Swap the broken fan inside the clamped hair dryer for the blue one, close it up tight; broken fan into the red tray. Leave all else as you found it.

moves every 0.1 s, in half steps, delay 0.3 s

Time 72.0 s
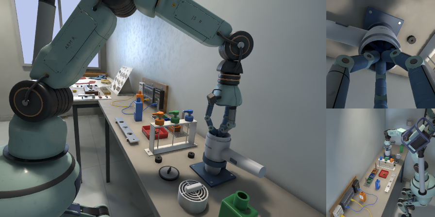C516 R548546370500600500472500596003t500490645i508505646m492505646e466453377

Rt500522486i472483476m528484476
Rt500523485i471483475m529483475
Rt500523484i470482473m530483473
hold
Rt500516489i478487482m522487482
R501498498t500502497i494496494m506497494
Rt500492501i507503500m493504500
R501498498t500487504i509505501m490506502
R500496500
R499490502
R500480500m498501501
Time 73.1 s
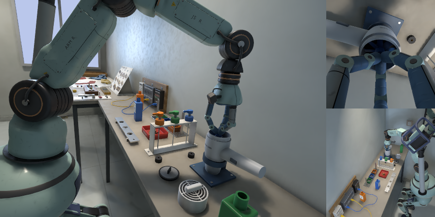C516 R548545370500600500472500596006t500488644i509505644m491505644e466453377

R496470499
R476462496
R450460492
R424470488
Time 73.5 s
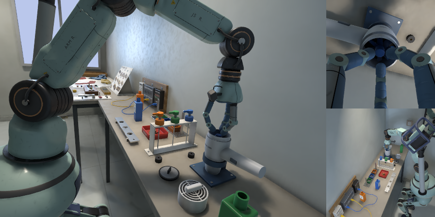C516 R548542370500600500472500596022t500481647i517509646m484510647e465452377

R404486486
R394502485499492502500
R396514483499484502500
R412542486499480502500
